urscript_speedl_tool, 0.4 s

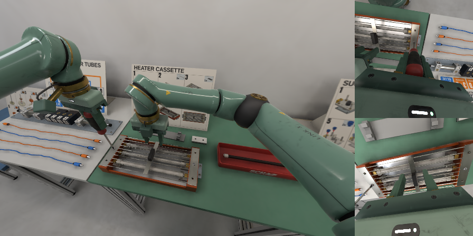R -88 369 272, -1 100 0, 98 1 -18, 46. L -261 278 272, -1 100 -1, -95 -1 30, 29. Base. Head -8 43. Camera 471, 0 68 73, 100 0 0

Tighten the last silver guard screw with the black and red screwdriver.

speedl(in_tool([0.000, 0.000, 0.000, 0.00, 0.00, 0.00]), a=5) # right
rq_move(149) # right
speedl(in_tool([0.001, 0.001, -0.007, 0.00, 0.00, 1.71]), a=5) # left
rq_move(255) # left
set_base([0.000, 0.000, 0.000])
set_head([0.00, 0.00])
